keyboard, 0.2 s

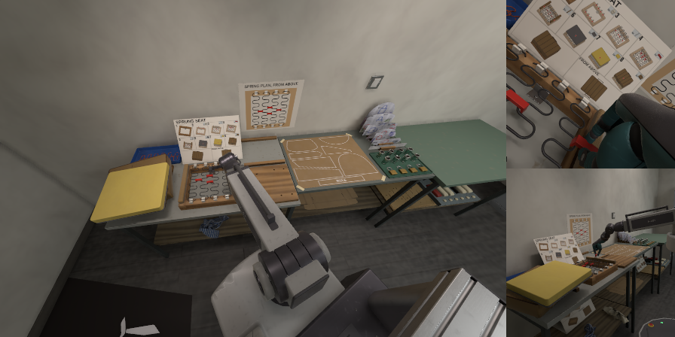R -143 766 634, 1 100 0, -13 0 99, 0, tips 15 40 121, 16 62 122, 7 32 71, -8 29 64, -17 31 56. Base. Camera 1683, 0 76 65, 100 0 0

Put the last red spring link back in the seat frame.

> a30 f7 s9
